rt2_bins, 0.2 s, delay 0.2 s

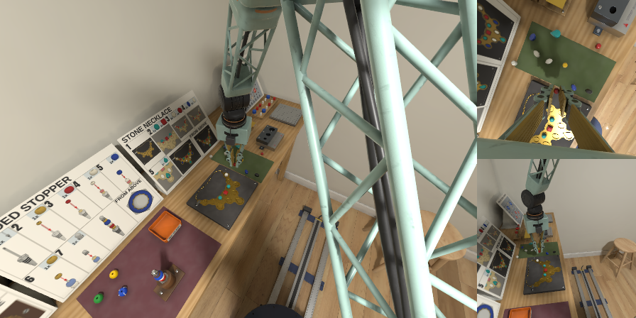R 513 556 75, 3 2 -100, 29 -96 -1, 14. Camera 46 251 730, 56 34 -75, 52 -85 0

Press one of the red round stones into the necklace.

0 112 125 121 127 129 132 255
